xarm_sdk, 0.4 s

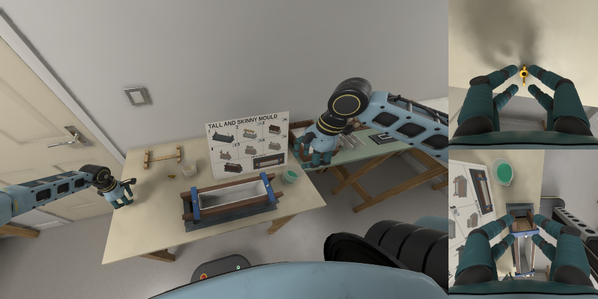R 349 -345 1177, 0 0 -100, -100 0 0, 28, tips 19 -22 131, 19 22 131, -19 22 131, -19 -22 131. L 488 359 897, -1 0 -100, -98 -19 1, 16, tips 19 16 131, 19 -16 131, -19 -16 131, -19 16 131. Base. Head -13 50. Camera 128 -18 1574, 62 -15 -77, -23 -97 0
right.set_servo_cartesian([348.9, -344.9, 1177.0, -179.8, 0.2, -90.2])
right.set_gripper_position(211)
right.move_thumb(18.6, -21.6, 131.4)
right.move_index(18.6, 22.3, 131.1)
right.move_middle(-18.6, 22.3, 130.6)
right.move_ring(-18.6, -22.2, 130.7)
left.set_servo_cartesian([488.4, 358.9, 897.3, 179.7, 0.2, -79.3])
left.set_gripper_position(119)
left.move_thumb(18.6, 15.6, 130.9)
left.move_index(18.6, -16.3, 130.7)
left.move_middle(-18.6, -16.0, 131.3)
left.move_ring(-18.6, 16.1, 131.3)
base.move(0.0, 0.0, 0.0)
head.move(-13.4, 50.2)

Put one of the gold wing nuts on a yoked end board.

right.set_servo_cartesian([348.6, -344.7, 1177.1, -179.8, 0.2, -90.2])
right.set_gripper_position(214)
right.move_index(18.6, 22.3, 131.2)
right.move_middle(-18.6, 22.4, 130.5)
right.move_ring(-18.6, -22.7, 130.0)
left.set_servo_cartesian([488.6, 359.0, 882.7, 179.9, 0.2, -79.3])
left.set_gripper_position(120)
left.move_thumb(18.6, 16.3, 131.1)
left.move_index(18.6, -16.3, 130.6)
left.move_middle(-18.6, -16.1, 131.0)
left.move_ring(-18.6, 16.3, 130.9)
base.move(0.0, 0.1, 0.0)
head.move(-13.3, 50.1)
